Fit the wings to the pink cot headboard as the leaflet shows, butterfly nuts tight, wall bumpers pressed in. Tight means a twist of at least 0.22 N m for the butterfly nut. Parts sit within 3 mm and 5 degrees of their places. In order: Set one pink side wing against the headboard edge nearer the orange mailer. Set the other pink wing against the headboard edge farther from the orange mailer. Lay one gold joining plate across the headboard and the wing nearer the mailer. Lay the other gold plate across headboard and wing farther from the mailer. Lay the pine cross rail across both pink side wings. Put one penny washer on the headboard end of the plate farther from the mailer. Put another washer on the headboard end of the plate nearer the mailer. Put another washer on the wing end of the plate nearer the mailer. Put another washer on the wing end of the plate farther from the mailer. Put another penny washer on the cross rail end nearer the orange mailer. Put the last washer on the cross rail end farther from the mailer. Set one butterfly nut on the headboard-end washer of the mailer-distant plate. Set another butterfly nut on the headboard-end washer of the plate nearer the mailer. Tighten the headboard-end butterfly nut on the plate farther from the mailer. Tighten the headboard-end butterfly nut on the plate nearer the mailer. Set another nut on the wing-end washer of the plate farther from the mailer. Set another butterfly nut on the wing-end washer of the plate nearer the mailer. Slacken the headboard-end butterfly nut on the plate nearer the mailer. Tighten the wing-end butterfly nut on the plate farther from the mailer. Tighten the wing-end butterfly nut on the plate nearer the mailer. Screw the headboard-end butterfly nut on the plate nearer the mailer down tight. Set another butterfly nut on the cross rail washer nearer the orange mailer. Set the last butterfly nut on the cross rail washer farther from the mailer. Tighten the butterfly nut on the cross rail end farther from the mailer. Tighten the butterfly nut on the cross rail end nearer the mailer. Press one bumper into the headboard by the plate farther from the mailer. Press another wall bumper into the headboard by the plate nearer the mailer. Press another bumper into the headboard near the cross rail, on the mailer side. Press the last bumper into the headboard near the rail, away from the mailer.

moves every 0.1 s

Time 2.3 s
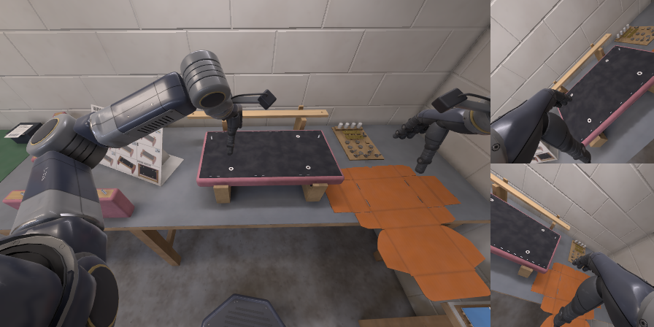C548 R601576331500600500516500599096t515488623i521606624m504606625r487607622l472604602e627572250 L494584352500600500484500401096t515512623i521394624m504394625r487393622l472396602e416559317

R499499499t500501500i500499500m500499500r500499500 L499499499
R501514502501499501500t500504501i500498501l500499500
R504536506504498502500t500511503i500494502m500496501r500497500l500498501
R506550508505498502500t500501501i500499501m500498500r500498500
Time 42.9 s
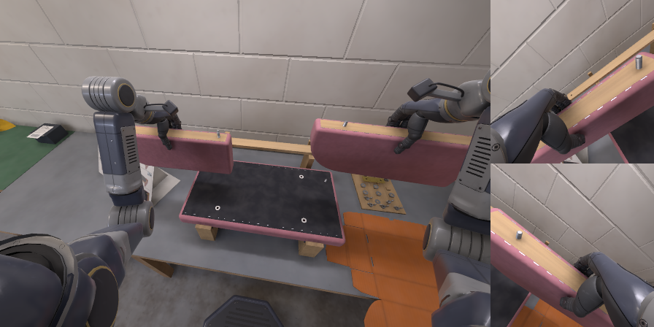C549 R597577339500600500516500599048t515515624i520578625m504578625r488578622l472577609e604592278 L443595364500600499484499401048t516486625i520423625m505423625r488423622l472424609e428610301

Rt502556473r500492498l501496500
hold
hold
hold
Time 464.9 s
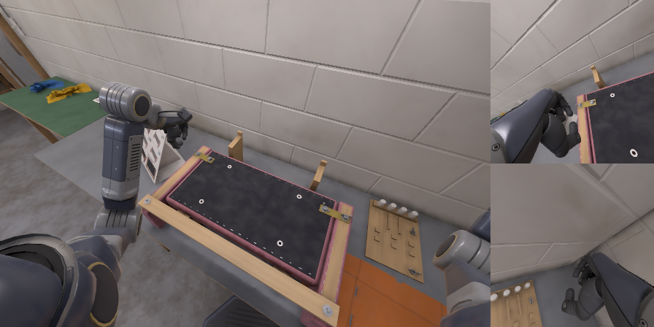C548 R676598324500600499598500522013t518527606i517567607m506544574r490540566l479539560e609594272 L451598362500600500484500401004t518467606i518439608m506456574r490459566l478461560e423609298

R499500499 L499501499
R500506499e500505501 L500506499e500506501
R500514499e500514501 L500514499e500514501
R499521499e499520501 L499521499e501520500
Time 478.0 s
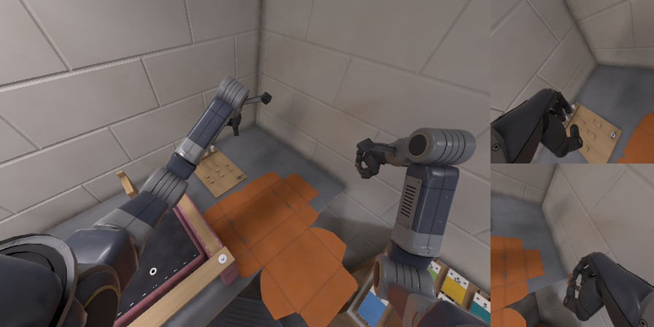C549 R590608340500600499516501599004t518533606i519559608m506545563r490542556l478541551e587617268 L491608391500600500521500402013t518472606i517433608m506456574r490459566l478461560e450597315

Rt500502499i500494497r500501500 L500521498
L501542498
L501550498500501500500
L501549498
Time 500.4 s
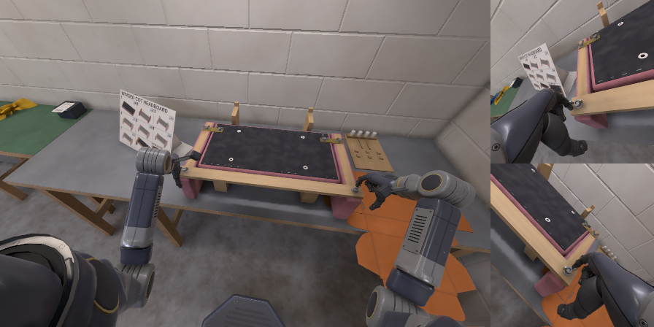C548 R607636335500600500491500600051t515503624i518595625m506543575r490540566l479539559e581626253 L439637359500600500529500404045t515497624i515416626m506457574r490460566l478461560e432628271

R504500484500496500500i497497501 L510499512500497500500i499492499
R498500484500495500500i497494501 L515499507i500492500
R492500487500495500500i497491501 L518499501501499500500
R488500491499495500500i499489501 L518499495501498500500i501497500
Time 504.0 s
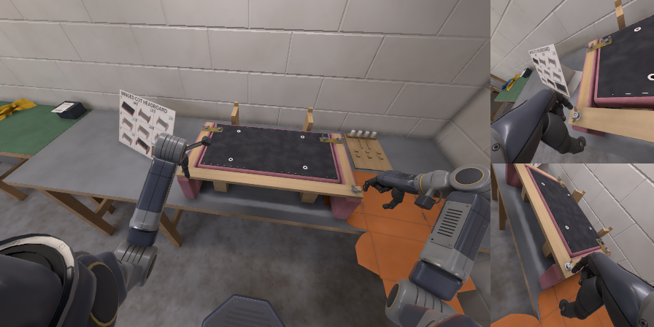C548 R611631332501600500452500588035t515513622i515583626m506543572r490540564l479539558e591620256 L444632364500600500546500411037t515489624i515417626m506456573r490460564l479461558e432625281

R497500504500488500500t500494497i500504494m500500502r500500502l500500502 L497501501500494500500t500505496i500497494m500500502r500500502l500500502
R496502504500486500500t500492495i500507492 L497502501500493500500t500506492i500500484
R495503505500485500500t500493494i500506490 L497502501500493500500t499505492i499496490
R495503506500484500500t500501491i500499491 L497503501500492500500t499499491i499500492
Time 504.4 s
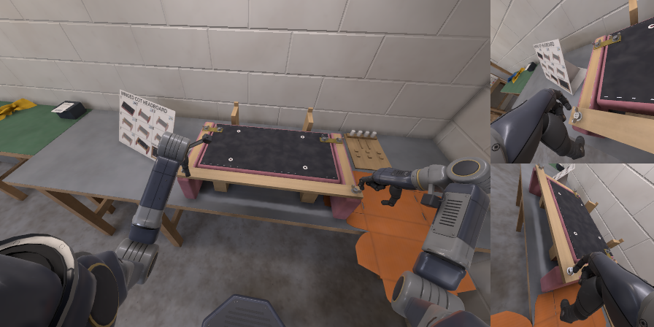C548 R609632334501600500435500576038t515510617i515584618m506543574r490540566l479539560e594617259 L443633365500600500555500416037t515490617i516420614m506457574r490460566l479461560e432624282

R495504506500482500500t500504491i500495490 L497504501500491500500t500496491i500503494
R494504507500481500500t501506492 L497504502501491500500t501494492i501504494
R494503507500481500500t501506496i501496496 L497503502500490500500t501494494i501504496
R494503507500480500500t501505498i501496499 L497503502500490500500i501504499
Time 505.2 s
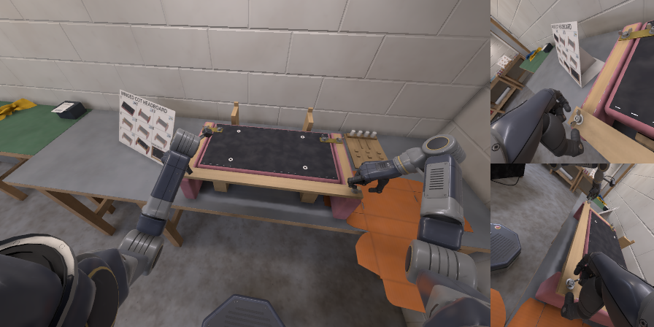C549 R604635341500600500402500522021t516521607i517572608m506543574r490540566l479539560e600604273 L440636367500600500578500437021t517479607i517429608m506457574r490460566l479461560e435622286

R492499509501476500500t501503500i501495500 L496500502500488500500t500497500i500505500
R494503506501483500500t501507500i501495500 L498504502500491500500t500496500i500501500
R497509501500493500500t500502500i500498500 L499509500t499499499i500503499m500500499r500500499l500500499
R499511498t500501499i500496499m500500499r500500499l500500499 L499510498t500498500i500505500m500500499r500501500l500501500
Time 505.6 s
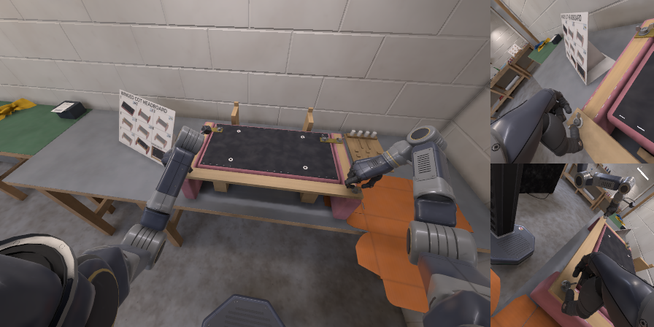C549 R602638344500600500400500497013t517527607i518567608m506543574r490540566l479539560e600597280 L440638368500600500585500448016t517475607i517432608m506457574r490460566l479461560e436622288

R500509498t500501499i500496500m500501500r500500501l501500500 L499509498t501497500m500499500r500501500
R500505499t501503500r500500501l501500500 L500506499m500500501r500500501
Rt500504500m500500501r500500501 Lt501496500i500501500r500499500
R499500499t500504500 Lt500496500
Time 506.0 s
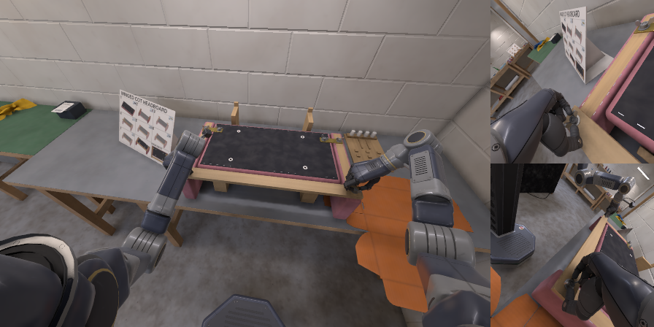C549 R602640344500600500400500497010t517528606i518563608m506544574r490540566l479539560e599598280 L439641368500600500585500447010t518472607i518437608m506456574r490460566l479462560e436622287

Rt500502499i500497499m500500499r500500499l500500499 Lt499500499i500502499l500499500
R499499498500501500500t501500500i500499500m499500500l499500500 L499499499500501500500t500501500i500501500
R500499499500513500500t501500500i500498500 L499499499500514500500t500499499i500502499m500500499
R500499499500530500500t500500501i500501501m500500501 L499500499500531500500t501495498i501505498m500500497r500500498l501500498e488507480
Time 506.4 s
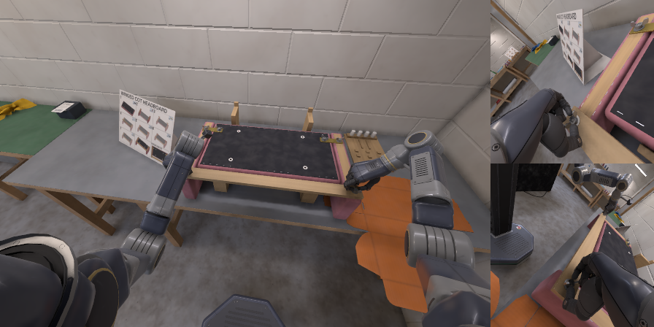C549 R602641344500600500400500506007t518530606i518562608m506543574r490540566l478539559e599600278 L439641368500600499580500440009t517471606i518438608m506457574r490459566l478461560e435623285

R501499498500539500500t500501500i500501500 L499499499501541499500t500499500i500499500m500500499r500501500l501500500
R500499498501541500500l501500500 L499499499501543499500t500500501i500498501m500500501
R500499498501542500500e486529472 L499500500500544500500r500500501l500500501
R500500499500542500500 L500500501500544500500
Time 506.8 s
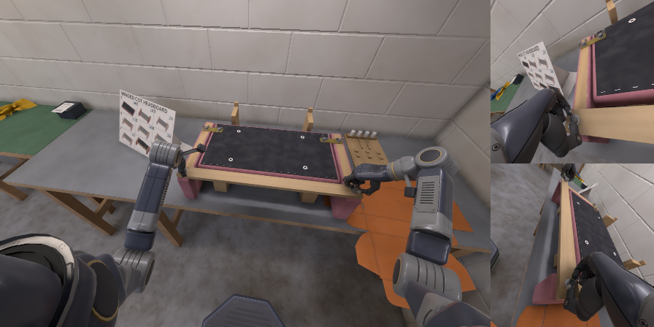C548 R603641344500600500422500563008t516531606i518563608m506544574r490540566l479539560e594614266 L439641369500600499528499404008t518469606i518437608m506457574r490460566l479461560e430626276

R500500499500541500500 L500500501501544500500
R500500499500541500500t502501500i500499500 L500500500501544500500
R499500499500540500500 L500500500500542500500t498499500i500501500e478488509
R499500499500539500500 L500500501500539500500
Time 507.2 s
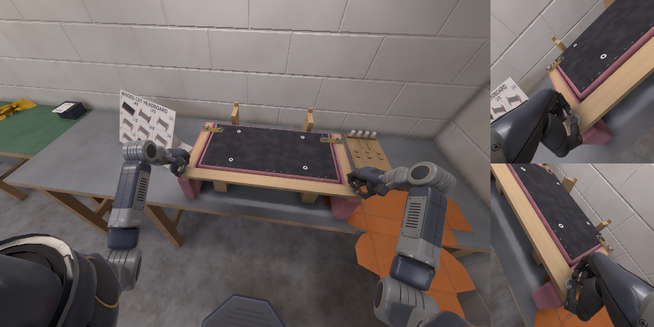C548 R603641344500600500474500596008t515530607i518563608m506544574r490540566l479539560e584624257 L439641370500600500463500407008t519470607i518436608m506457574r490460566l479461560e423623277

R500500499500537500500i499498499 L501500500500538499500t497499500
R500500499500537500500t504502499 L501500500500537499500i500502499
R500500499500537500500t505502499 L501500501500537500500t495498499
R500500499500537500500t507502499 L502500501500538500500
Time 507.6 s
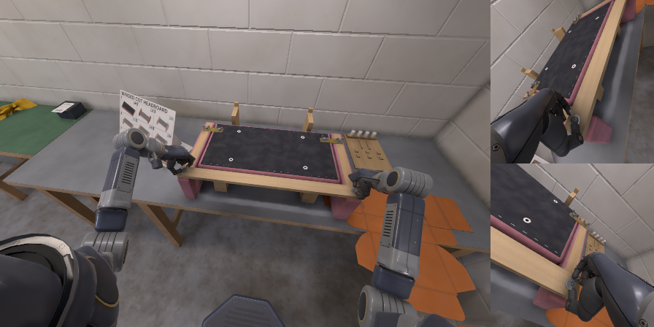C548 R603641344500600500529500596008t513530607i518564608m506544574r490540566l479539560e577628254 L440641370500600500419500441009t521470607i517436609m506457574r490460566l479461560e416615286

R500500500500538500500t508503499 L502500500500538500500
R501500500500538500500t509503499i500497499 L502500500500537500500t493498499i501503498
R501500499501527500500 L502500500500527500500t492498499i501504498
R501500499501512500500t511504499 L502500500500512500500t491498499
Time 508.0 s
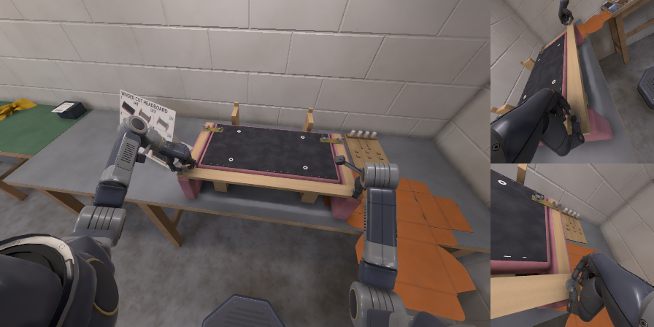C548 R603641344500600500571499570008t510530607i518563608m506544574r490540566l479539560e573628257 L440641370500600500401500486009t523469607i517435609m506457574r490460566l479461560e414605296

Rt513504498 L502500499
Rt514505498i499497498 L502500499500502500500t493497498i501505497m500500499r500500499l500500499
Rt515505498 Lt495494497i502508496m500500497r500500497l500500497
Rt516505497i499496498 Lt495491496i502510495
Rt516506497 Lm500500497r500500497l501500497
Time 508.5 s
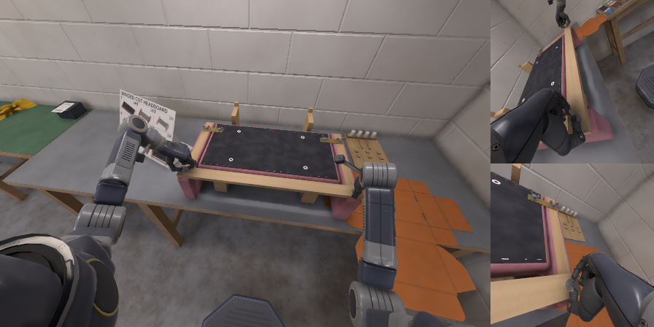C548 R603641344500600501572499569008t510530607i518563608m506544574r490540566l479539560e573628257 L440641371501600500401501488008t524469606i517436609m506457572r490460564l479461557e415605297

Lm500500497r500500497l501499498
R502501499t516507497i498496498 Lt494493497m500500497r500500497l501499498
Rt516507496 Li502508496m500500497r500500497l500500498
Rt516508496 Lt494494497m500500497r500500497l500500498
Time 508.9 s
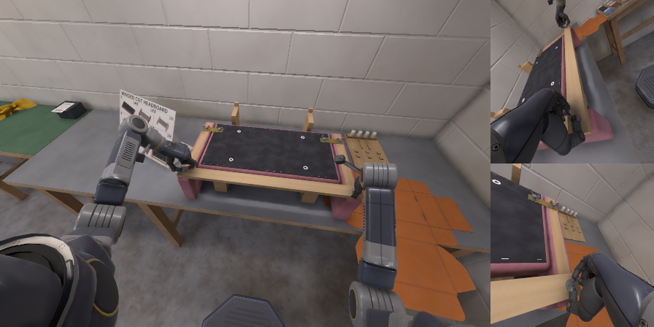C548 R603641344500600501572499570008t511530607i518563608m506544574r490540566l479539560e573628257 L440641371501600500401501488007t524468606i517436609m506457568r490460561l479460555e415605297

Rt516508496i499495498 Lm500500497l500500498
Lt494495498i501507497m500500497r500499497l500499498
L502499498500504500500t494496498i501506497m500500497l500499498
Rt517508497 L502499498500512500500m500499498
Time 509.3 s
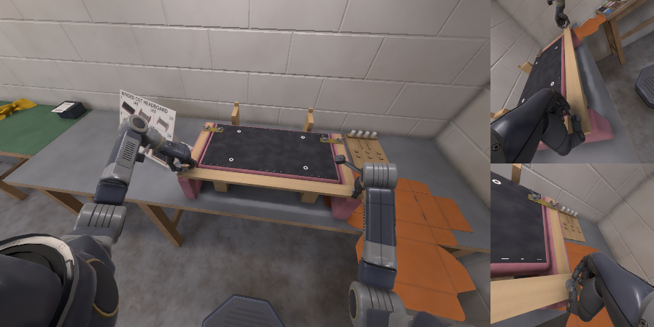C548 R603641344500600501572499570008t511530606i518563608m506544574r490540566l479539560e573628257 L440641371501600500401501490007t524468606i517436609m506457565r491459557l479459552e415605297

L503500498500519501500r499499499l500499499
L503500498500522501500t493497498i501505497r499498500
Ri499495497 L503499497500520500500t492497499
L502499497500512500500m500500501l500500501
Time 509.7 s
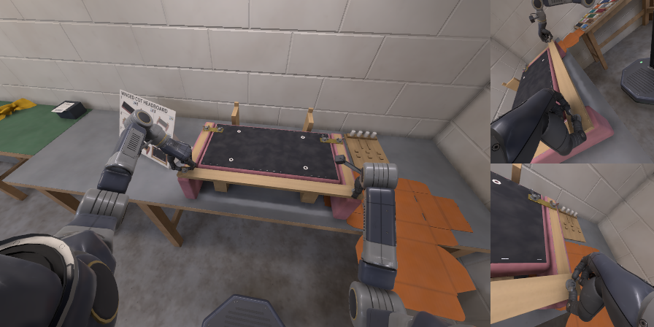C549 R603641344500600500572500570009t511530607i518563608m506544574r490540566l479539560e573628257 L441641371501600500401501516008t527469606i517436608m506456563r490458557l478458551e417599303

Rt518508496 Lt491496499i501506498
hold
Ri500494497
Rt518508496 Li501505497
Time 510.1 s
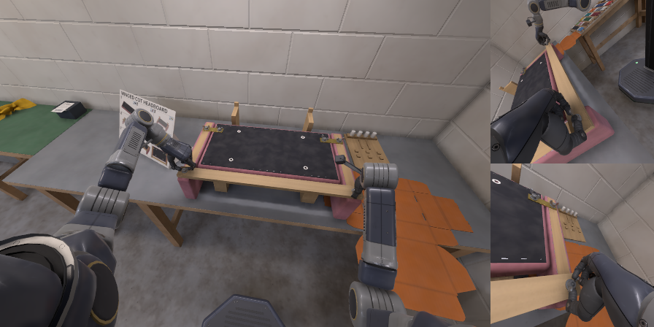C549 R603641344500600500572500570009t512530607i518563608m506544574r490540566l479539560e573628257 L441641371501600500402501519008t527468607i517436609m506456564r490457557l478458552e417598304

R502500499500500500500t519507496i499496497 L501500497500500500500t494497498
R502500499500493500500 L501500497500493500500t494498499i501503498m500500503r500501502l501500501
R502500499500487500500t519506497i499498497 L501500496499487501500t493501500i500501499m500501507r500501504l501503504e494509489
R502499499500484500500t517506497 L501499496499484500500t493502500i500499499m500501508r500502507l501502507
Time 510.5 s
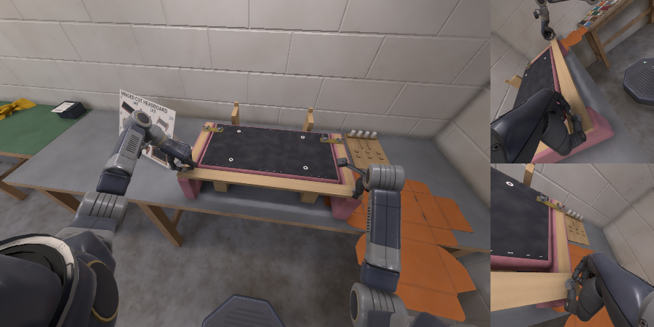C549 R603641343500600500565500576009t514529606i518563607m506544574r490540566l479539560e574628256 L441641370501600500400501510008t526469606i518436608m506456566r490458558l478458553e415601301

R502499500501484500500t516504497i498500498 L500499497500483500500t494502500i500498499m500500507
R501498500501484499500i498501499 L500499497500482500500t493502499m500500502r500501505l500500504
R500498500501483499500t512501498i497503500 L500499498500481500500t492502499i500498499m500500502r500500502
R500496500501483500500t510500498i497504500e510497500 L499499499501481500500
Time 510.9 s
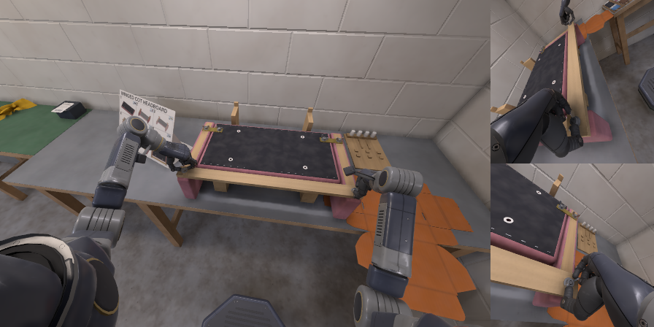C548 R604641343501600500538500592009t523530606i518565606m506544574r490540566l479539560e575628254 L440641370500600499402500479012t518472606i517434607m506457573r490460566l479461560e414607294

R498491501500484500500t509498498i497504500e512495502 L498499499501481500500t495502500i500498500
R496482501500487500500t507497499i498503500 L498499499500482500500
R494472500500492500500t503497500i499502501 L499498500500482500500t498503500i499498500
R490460498500496500500t496497501i500501501 L499496499500483500500t502502500
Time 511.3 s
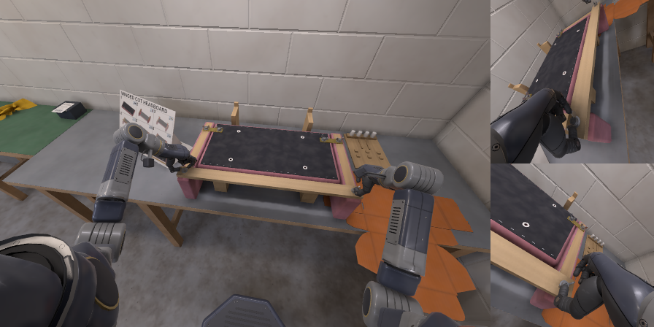C548 R603634344501600500520500598015t532527605i517569607m506544574r490540566l479539560e580625257 L440641370500600500412500452015t513474606i517432607m506457574r490460566l478461560e415613288

R487452496500498500500t490497502 L499490498500485500500t504501500i500498500
R486448494t491498501 L500479498500489500500
R485448494500499501500t491499500 L500468499500493500500
R485449496t494500500 L500456499
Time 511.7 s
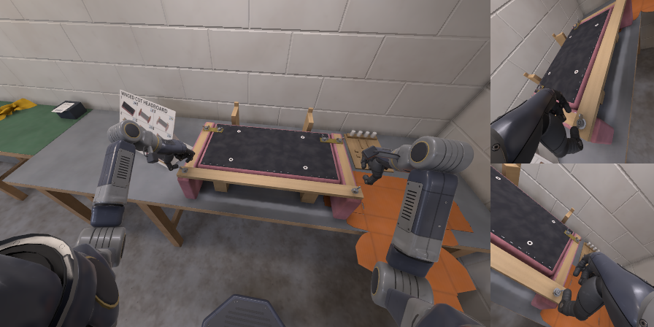C548 R597611342501600501517499598018t522524606i517570607m506544574r490540566l479539560e586618266 L440632370500600500422500437017t517475606i517430607m506457574r490460566l478461560e415613287

R485449496 L500449499500499500500e487478518
R485448495499499500500 L500446499
R487455495t499500500e513469526 L500445499
R493475497 L501445499
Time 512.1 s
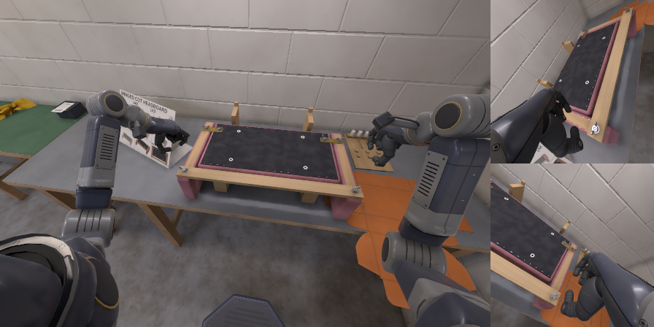C549 R590589340501600500516500599017t518524607i517570607m506544574r490540566l479539560e592606279 L440608370500600500423500436017t517475606i517430607m506457574r490460566l478461560e410603295

R499493498 L500446498
L500446498
L500446499e492461518
L499446499500498500500e484454511
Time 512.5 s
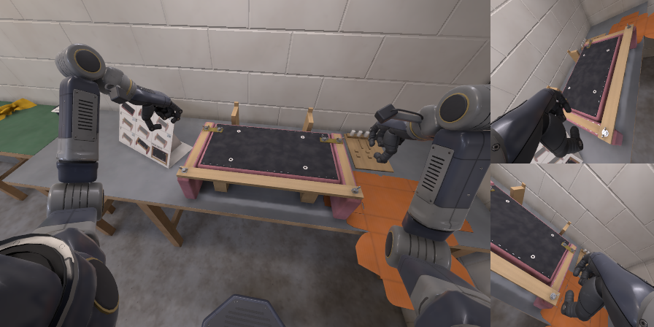C549 R590588340500600500516500599017t517524606i517570607m506544574r490540566l479539560e593604280 L440584370500600500423500436017t517475606i517430607m506457574r490460566l478461560e406588303

L495449499500495500500e481451505
L489460498500489500500e486465500
L485472498500483500500e492481498
L484482498500481500500e493489496
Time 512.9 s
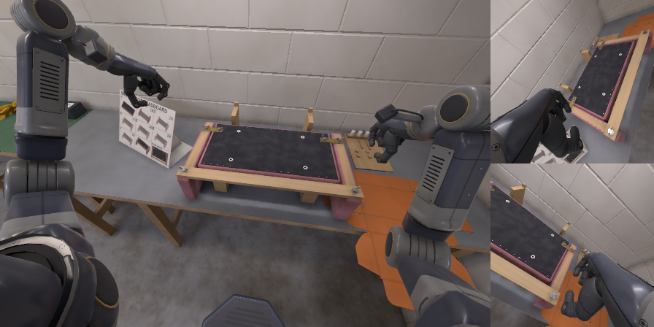C549 R590588340500600500516500599017t517524606i517570607m506544574r490540566l479539560e593604280 L435566370500600500434500425017t517475606i517430607m506457574r490460566l478461560e400572304

L484489499500481500500
L484494499500482500500
L485496498500482500500
L484497498500481500500
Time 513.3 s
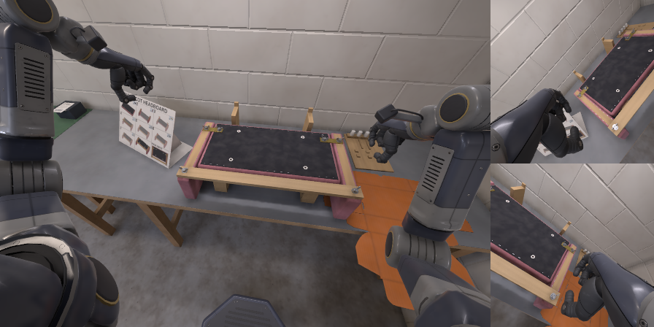C549 R590588340500600500516500599017t517524606i517570607m506544574r490540566l479539560e593604280 L428563369501600500459500409017t517475606i517430607m506457574r490460566l478461560e397570301

L484498498500482500500
L485499498500482500500
L485499498500482501500
L484499499500482501500
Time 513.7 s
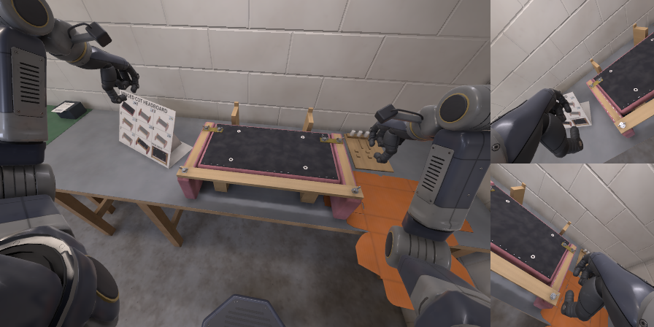C549 R590588340500600500516500599017t517524606i517570607m506544574r490540566l479539560e593604280 L422563369501600500483500402017t517475606i517430607m506457574r490460566l478461560e395570299

L484499499500482500500e495496495
L485500498500481500500
L485499498500481500500
L485499498500482500500
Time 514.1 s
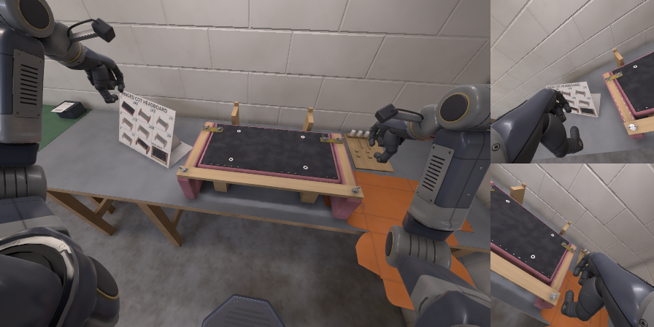C549 R590588340500600500516500599017t517524606i517570607m506544574r490540566l479539560e593604280 L414562369501600500515500401017t517475606i517430607m506457574r490460566l478461560e393568297

L484500498500482501500e497495497
L484499498500482501500e493487493
L484499498500482500500e494487494
L485499498500482500500e499491500
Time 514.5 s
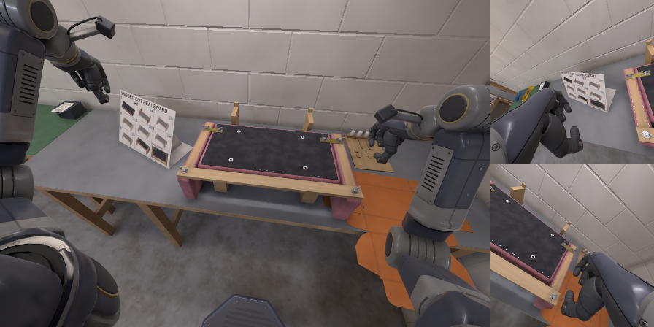C549 R590588340500600500516500599017t517524606i517570607m506544574r490540566l479539560e593604280 L406563369501600500542499409017t517475606i517430607m506457574r490460566l478461560e391565295

L485499499500481500500e499490500
L485499499500481500500e497486497
L484499498500482501500e498486498
L485499498500482501500e500490501
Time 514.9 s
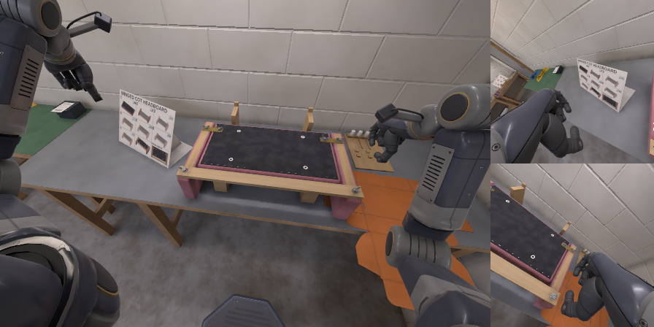C549 R590588340500600500516500599017t517524606i517570607m506544574r490540566l479539560e593604280 L399562369500600500566500425017t517475606i517430607m506457574r490460566l478461560e389559293

Re499500500 L485500498500482500500e500487500
L485500498500482500500e501485501
L484499498500481500500e503488503
L484499499500481500500
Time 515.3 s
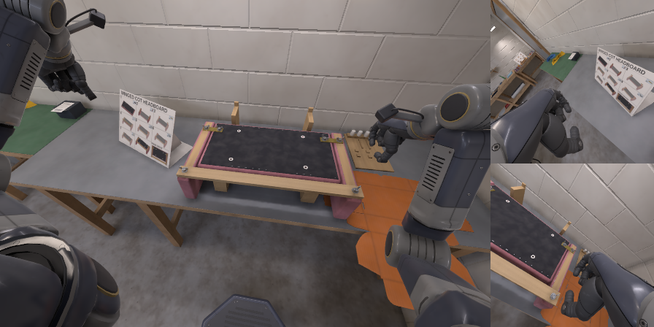C548 R590587340500600500516500599017t517524606i517570607m506544574r490540566l479539560e593604280 L393562369501600500583499444017t517475606i517430607m506457574r490460566l478461560e390553294

L485501499500482500500
L485503498500482501500
L485505498500482501500
L485508498500482500500
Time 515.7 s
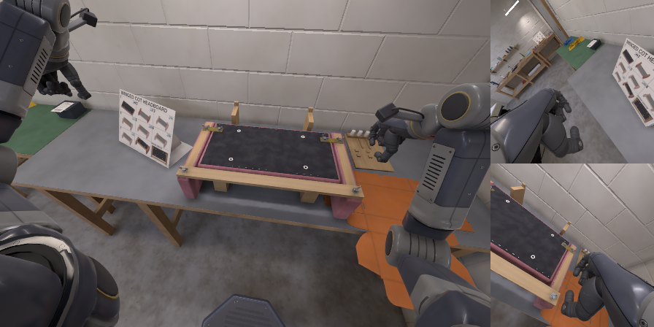C549 R590587340500600500516500599017t517524606i517570607m506544574r490540566l479539560e593604280 L385564369500600500596500474017t517475606i517430607m506457574r490460566l478461560e392552296

L485514498500482500500
L486525498500483500500e503509505
L488536498500486501500e500517501
L493546498500492501500e498525498
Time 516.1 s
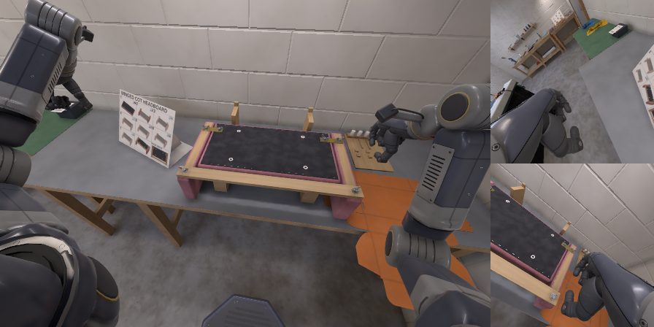C549 R590587340500600500516500599017t517524606i517570607m506544574r490540566l479539560e593604280 L379573369501600500600499497017t517475606i517430607m506457574r490460566l478461560e393557298

L498545499
L501525499
hold
hold
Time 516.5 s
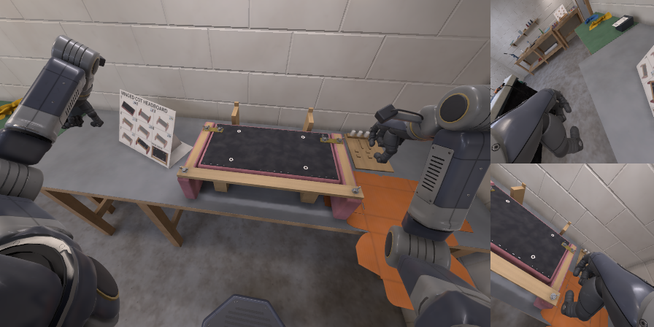C549 R590588340500600500516500599017t517524606i517570607m506544574r490540566l479539560e593604280 L378588369500600500600500501017t517475606i517430607m506457574r490460566l478461560e392564296

hold
hold
hold
R500499499
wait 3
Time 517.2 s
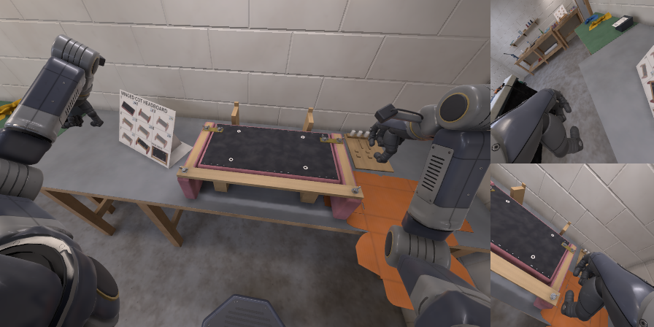C549 R590588340500600500516500599017t517524606i517570607m506544574r490540566l479539560e593604280 L378588369500600500600500501017t517475606i517430607m506457574r490460566l478461560e392564297

B502500497
B505500491
R501500500 B510500483
B515500474
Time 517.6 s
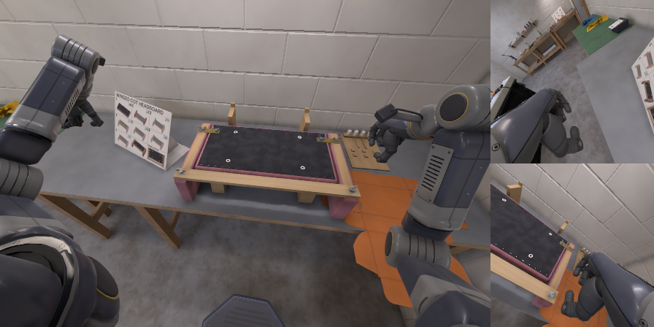C548 R590587341500600500516500599017t517524606i517570607m506544574r490540566l479539560e593604281 L378588369500600500600500501017t517475606i517430607m506457574r490460566l478461560e393564298

L502500501500500500500 B521500466
B525500459
B529499452
B532498446
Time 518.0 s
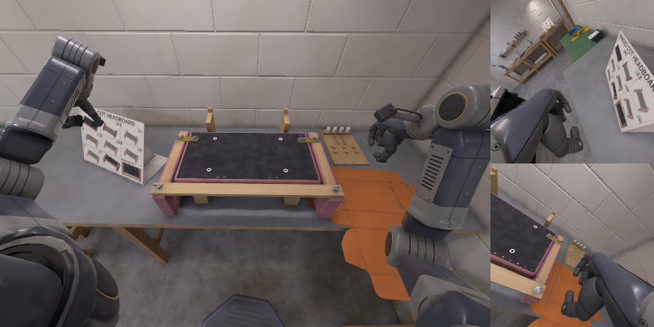C548 R590588341501600500516500599017t517524606i517570607m506544574r490540566l479539560e593604280 L378588369500600500600500501017t517475606i517430607m506457574r490460566l478461560e393564297

B535498440
B538498435
B541498430
B544498426
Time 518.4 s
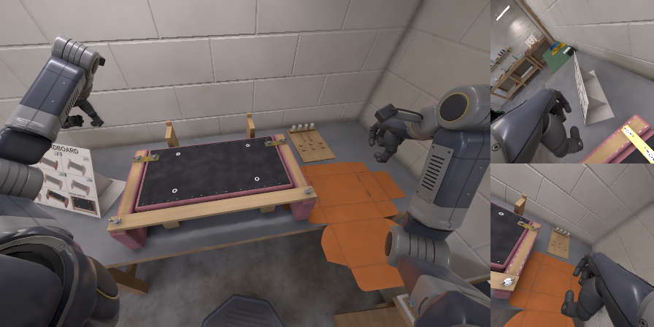C548 R590587341500600500516500599017t517524606i517570607m506544574r490540566l479539560e593604281 L378588369500600500600500501017t517475606i517430607m506457574r490460566l478461560e393564297

B545498423
B546497422
B547497421
B547497420
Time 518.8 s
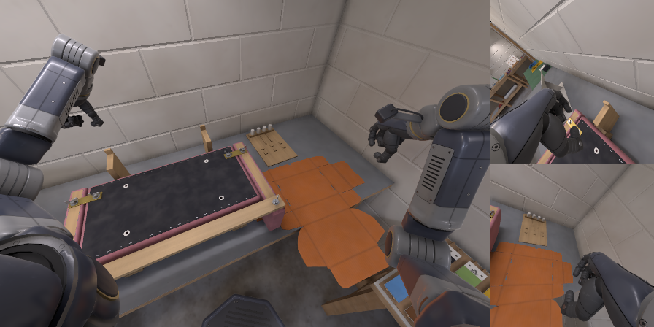C549 R590588340500600500516500599017t517524606i517570607m506544574r490540566l479539560e593604280 L378588369500600500600500501017t517475606i517430607m506457574r490460566l478461560e393564296

B547497420
B546497422
B544498425
B542498428
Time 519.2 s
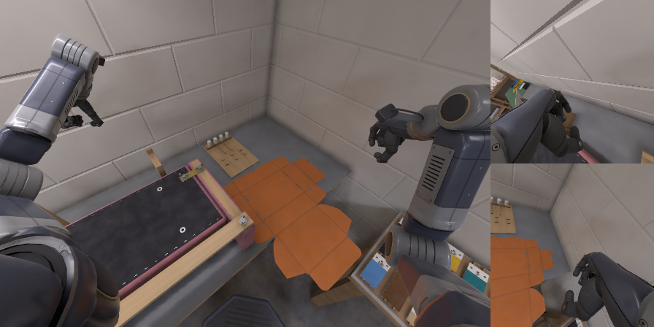C549 R590588340500600500516500599017t517524606i517570607m506544574r490540566l479539560e593604279 L378588369500600500600500501017t517475606i517430607m506457574r490460566l478461560e392564296

B541498431
B538498436
B534499441
B531499447
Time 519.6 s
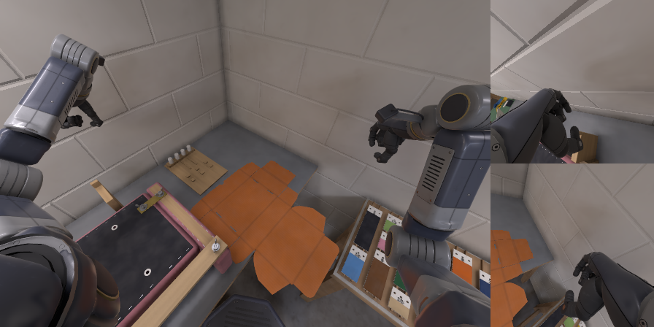C549 R590588340500600500516500599017t517524606i517570607m506544574r490540566l479539560e593604279 L378588368500600500600500501017t517475606i517430607m506457574r490460566l478461560e392564296

B527499454
B523499461
B518500469
B514500477
